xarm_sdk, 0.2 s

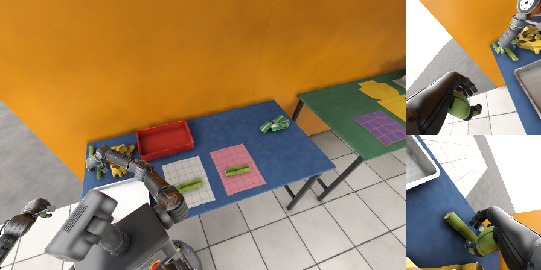R 698 -1 833, 34 -10 -94, 31 95 2, 38, tips 15 20 124, 24 73 125, 6 74 125, -10 40 66, -21 39 60. L 471 254 977, 17 -2 -99, -98 10 -17, 29, tips 15 -24 125, 21 -68 126, 4 -69 125, -12 -69 122, -28 -71 109. Base. Camera -282 -124 1909, 53 -41 -74, -62 -78 -2
right.set_servo_cartesian([697.7, -1.5, 832.8, 179.0, 20.6, 161.4])
right.set_gripper_position(340)
right.move_thumb(15.0, 20.1, 124.4)
right.move_index(23.8, 73.4, 125.2)
right.move_middle(6.1, 73.6, 125.0)
right.move_ring(-9.7, 40.2, 66.0)
right.move_little(-21.2, 38.9, 59.6)
left.set_servo_cartesian([471.2, 254.1, 977.3, -170.2, -0.1, -95.6])
left.set_gripper_position(257)
left.move_thumb(15.4, -24.4, 124.6)
left.move_index(21.2, -68.4, 125.7)
left.move_middle(3.7, -68.5, 125.2)
left.move_ring(-12.2, -69.1, 122.0)
left.move_little(-28.0, -71.1, 109.2)
base.move(0.0, 0.0, 0.0)

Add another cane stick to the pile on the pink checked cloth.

right.set_servo_cartesian([699.4, -2.9, 827.4, 179.6, 20.5, 161.1])
right.set_gripper_position(343)
right.move_thumb(14.9, 20.6, 124.4)
right.move_index(23.7, 73.5, 125.2)
right.move_middle(6.1, 73.4, 125.1)
right.move_ring(-9.7, 40.3, 66.1)
right.move_little(-20.6, 38.9, 58.8)
left.set_servo_cartesian([471.2, 253.7, 977.3, -170.2, 0.0, -95.6])
left.set_gripper_position(258)
left.move_thumb(15.2, -24.1, 124.5)
left.move_index(21.1, -68.5, 125.7)
left.move_little(-27.9, -71.7, 109.2)
